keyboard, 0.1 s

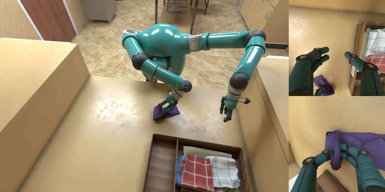R 78 836 572, -56 82 -12, 80 57 19, 7, tips 0 -12 144, 12 12 146, -12 12 145. L 404 716 441, 4 99 -14, -22 -13 -97, 39, tips 0 29 146, 12 -28 147, -12 -28 147. Base. Camera 878, -4 77 64, 100 5 0

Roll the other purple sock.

R> d3 r1 w1 i1 l3 z10 thumb 0 -9 1 index 0 8 2 middle 0 7 1
